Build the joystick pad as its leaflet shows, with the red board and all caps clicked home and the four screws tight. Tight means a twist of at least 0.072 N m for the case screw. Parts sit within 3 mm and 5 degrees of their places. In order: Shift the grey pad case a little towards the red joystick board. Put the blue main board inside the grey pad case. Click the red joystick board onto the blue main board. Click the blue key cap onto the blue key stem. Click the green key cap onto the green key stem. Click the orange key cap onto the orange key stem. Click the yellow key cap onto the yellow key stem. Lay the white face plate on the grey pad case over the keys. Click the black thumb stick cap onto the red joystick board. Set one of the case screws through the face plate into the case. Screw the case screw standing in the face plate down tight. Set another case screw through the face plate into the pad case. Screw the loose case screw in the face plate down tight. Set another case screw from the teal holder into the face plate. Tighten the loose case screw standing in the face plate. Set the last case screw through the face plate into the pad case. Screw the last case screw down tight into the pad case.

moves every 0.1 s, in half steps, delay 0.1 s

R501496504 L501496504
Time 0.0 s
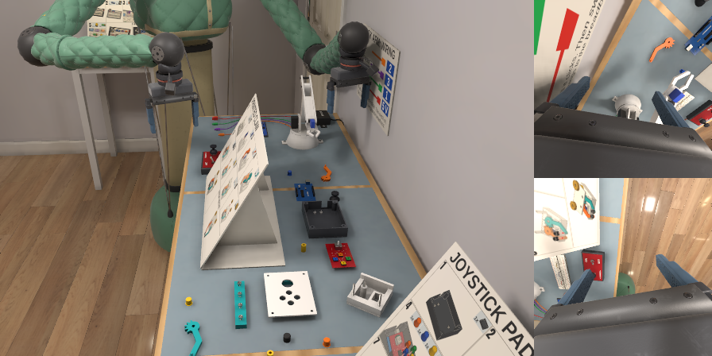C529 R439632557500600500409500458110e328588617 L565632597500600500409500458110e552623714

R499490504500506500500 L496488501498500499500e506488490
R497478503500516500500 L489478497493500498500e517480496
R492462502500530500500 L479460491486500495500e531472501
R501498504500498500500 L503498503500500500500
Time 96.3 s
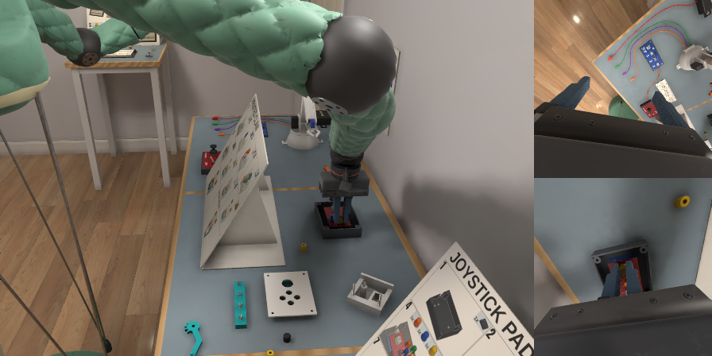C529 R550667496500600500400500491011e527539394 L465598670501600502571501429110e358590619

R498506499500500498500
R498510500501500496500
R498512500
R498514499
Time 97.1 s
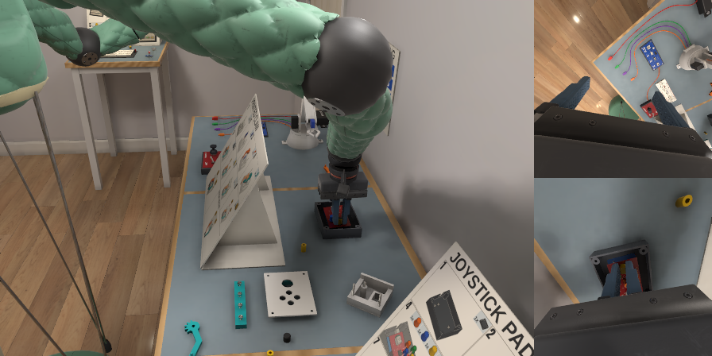C529 R550668496501600501400501491011e527540394 L465598670501600501571501429110e358590619

R498496500499500502500
hold
hold
R496494499
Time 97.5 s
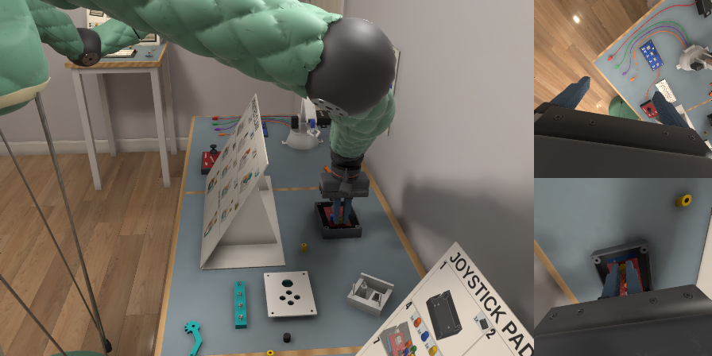C529 R550668496500600500400500491011e527539394 L465598670501600502571501429110e358590619

hold
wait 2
R498496500500500500510
R496496501500500500507
hold
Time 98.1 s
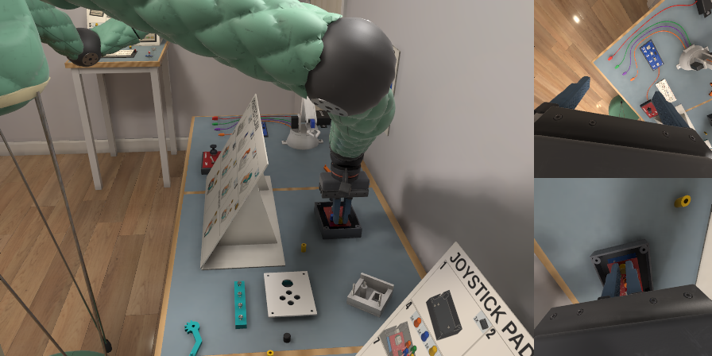C529 R550667496500600500400500491012e527539394 L465598670501600502571501429110e358590619

hold
hold
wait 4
R498482499500500498540
R497466497500500498540
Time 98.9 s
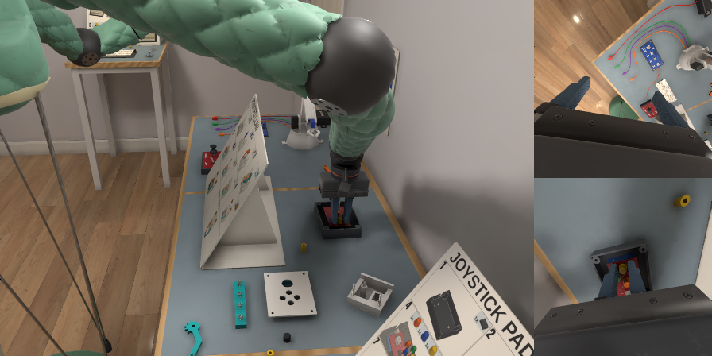C529 R550667496500600500400500491018e527539394 L465598670501600502571501429110e358590619

R490446484500500500540
R479436466500500500540
R465450441500500500540
R453470419500500500540
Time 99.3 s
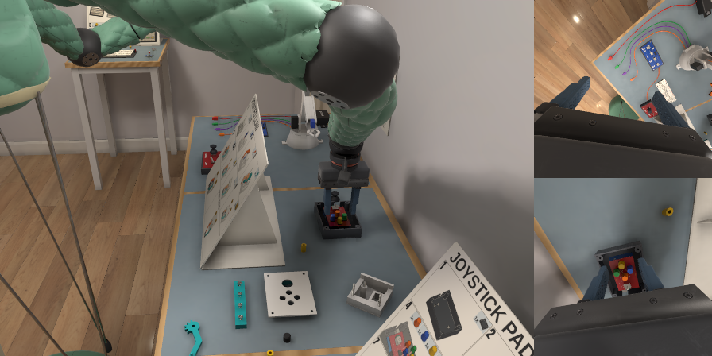C529 R547656491500600500400500491070e524532383 L465598670501600501571501429110e358590619

R447486410500500500529
R447494410
R447498410
R446498408
